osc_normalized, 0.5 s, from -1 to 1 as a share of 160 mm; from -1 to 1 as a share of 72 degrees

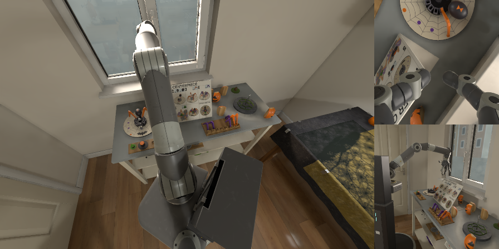R 535 -475 321, 8 13 -99, 94 -33 3, 16, tips 0 -21 176, 30 119 162, 0 18 178, -30 122 160. Base. Head -63 53. Camera -26 90 829, 27 -54 -80, -89 -45 0

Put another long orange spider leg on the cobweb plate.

[-0.732, -0.557, 0.108, -0.010, 0.076, -0.409, 0.79, 0.000, 0.000, 0.000, 0.000, -0.014, 0.012, 0.000, 0.000, 0.000, 0.000, 0.000, 0.000, 0.000, 0.000, 0.000, 0.000, 0.000]
